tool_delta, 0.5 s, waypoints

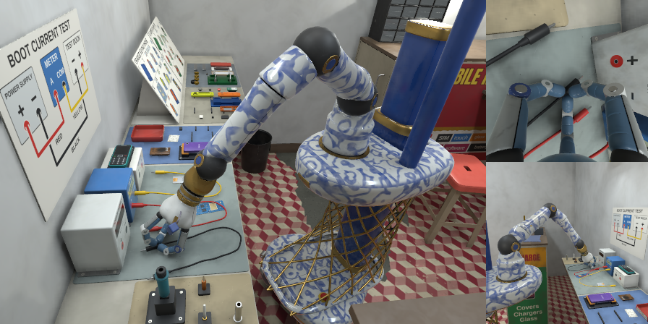R -181 616 522, -51 82 -26, -75 -27 61, 7, tips 0 -12 133, 10 6 131, -9 6 133. Base. Camera 622, 3 56 83, 100 -5 0

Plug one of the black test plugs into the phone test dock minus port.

R505516476496503502493t500504497i496498499m505496496 B500500500
